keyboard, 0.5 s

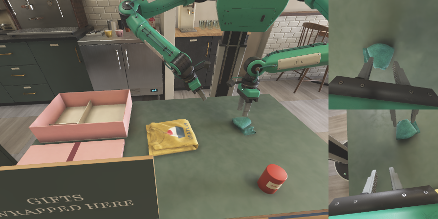R 186 422 661, 58 82 5, 7 1 -100, 30. L 363 461 584, -1 99 -15, 2 15 99, 47. Base. Camera 541, -1 61 79, 100 2 0

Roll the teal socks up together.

L> d1 f32 w11 k7
